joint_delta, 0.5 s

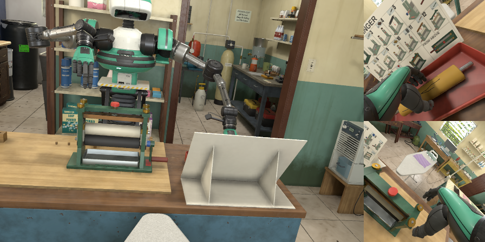R joints 88 41 -75 96 63 -77 45, 562 -114 352, 1 -1 -100, 98 18 1, 83, tips 15 -2 125, 24 96 126, 6 96 126, -10 40 66, -21 39 59. L joints 52 64 -75 63 87 -28 -3, 540 496 52, 1 0 -100, -100 0 -1, 54, tips 15 -13 125, 21 -81 126, 5 -81 125, -12 -81 122, -27 -83 109. Torso joints 427. Base. Camera 1789 88 630, -94 14 -31, 11 99 12

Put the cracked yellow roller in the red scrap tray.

R502501495501501503502499t500500500i500500500m500500500r500500499l500500500 L608612473662454403598504t500503500i500497500m499497500r500497499l500497500 T501
